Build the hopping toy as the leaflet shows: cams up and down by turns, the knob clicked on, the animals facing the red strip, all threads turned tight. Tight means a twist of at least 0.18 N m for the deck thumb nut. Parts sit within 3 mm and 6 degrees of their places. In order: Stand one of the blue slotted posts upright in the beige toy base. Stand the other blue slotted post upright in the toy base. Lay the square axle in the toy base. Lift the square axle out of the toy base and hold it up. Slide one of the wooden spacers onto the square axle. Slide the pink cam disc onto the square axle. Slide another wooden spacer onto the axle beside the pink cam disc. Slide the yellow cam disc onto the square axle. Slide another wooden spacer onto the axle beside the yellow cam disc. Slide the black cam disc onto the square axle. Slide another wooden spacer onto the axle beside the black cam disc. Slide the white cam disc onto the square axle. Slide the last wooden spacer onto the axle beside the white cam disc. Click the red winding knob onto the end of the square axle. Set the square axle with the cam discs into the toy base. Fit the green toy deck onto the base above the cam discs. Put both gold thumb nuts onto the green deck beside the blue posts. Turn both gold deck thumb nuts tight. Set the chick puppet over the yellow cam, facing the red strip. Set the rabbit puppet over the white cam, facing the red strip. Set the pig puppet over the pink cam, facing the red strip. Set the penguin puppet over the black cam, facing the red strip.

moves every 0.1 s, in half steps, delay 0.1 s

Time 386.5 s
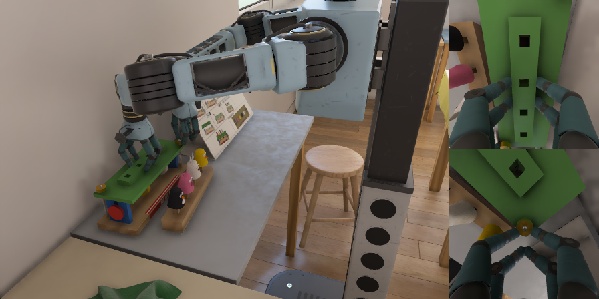C528 R465627509500600501451500587015t517486628i519517630m481506630r481496630e519555559 L437627473500600500405500531028t519522630i519478630m481478630r481522631e467550406

Rt500495500i500504500m500505500r500495500
R498500499500500500500t501489501i500508500m500515500r500482500 L504518501
Rt501488502i500509500
Rt501495502i500506501m500511500
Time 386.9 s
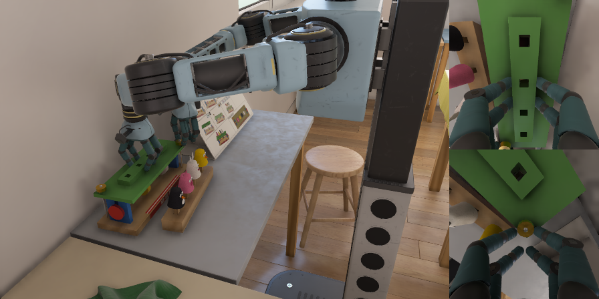C528 R464627509500600500451500587027t517480629i519523630m481513631r481489631e519555559 L437627474500600500405500531028t519522630i519477630m481477630r481522630e467551406

Rt501501501i500499501m500506500r500494500
Ri500496501r500497500
Ri500496500
hold
